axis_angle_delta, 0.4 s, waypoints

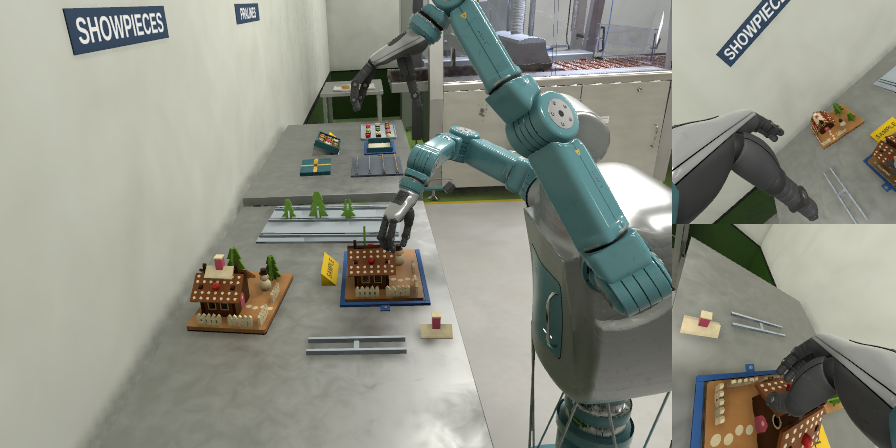R 473 -158 141, 5 0 -100, 71 70 3, 29, tips 15 25 124, 21 69 125, 4 69 125. L 496 10 524, 6 0 -100, -100 0 -6, 96, tips 15 12 123, 21 -106 124, 4 -106 125. Base. Camera 530 1039 711, 7 -92 -39, -100 -5 -6

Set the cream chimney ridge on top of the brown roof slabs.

right position: -4.7 11.0 -3.1; rotation: -0.02 0.06 1.00 25.8; thumb: 0.0 0.0 0.0; index: 0.0 0.0 0.0; middle: 0.0 0.0 0.0
left position: 0.0 0.0 0.0
base: 0.0 0.0 0.0
